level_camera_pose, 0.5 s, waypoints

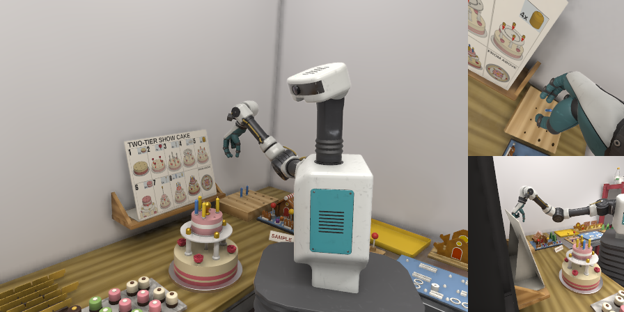R 11 388 1557, 14 98 -16, -72 21 66, 30, tips 15 24 124, 24 69 125, 6 69 125, -10 40 66, -22 39 60. Base. Camera 691, 1 25 97, 100 -4 0
R503597639514598484428521566030t500500500i500500500m500500500r500500500l500500500 B500500500

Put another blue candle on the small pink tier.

R516634669505600498476503597030m500501500
